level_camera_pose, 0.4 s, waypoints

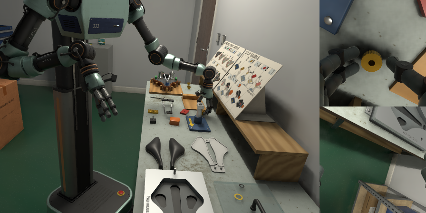R -153 349 744, 43 83 -36, 35 -52 -78, 126, tips 0 -75 146, 12 74 147, -12 74 147. L 311 534 1310, 0 100 0, -51 0 86, 34, tips 0 26 146, 12 -25 147, -12 -25 147. Base. Camera 557, 3 38 93, 100 -9 0
R462587436543583464535448422126t500500500i500500500m500500500 L578634578500600500449500586034t500500500i500500500m500500500 B500500500

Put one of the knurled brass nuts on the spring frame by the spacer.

L578634577500600500449500586025t500495500i500505500m500505500
